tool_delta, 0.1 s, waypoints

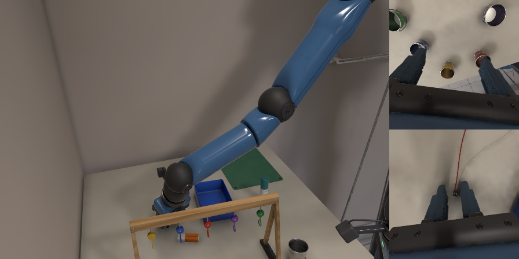R -116 692 765, -25 91 32, 79 0 62, 26. L 310 540 393, -3 100 -1, 34 2 94, 94. Base. Camera 717, -2 46 89, 100 5 0

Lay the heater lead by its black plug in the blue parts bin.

R499500505501499500474 L500500500 B500500500
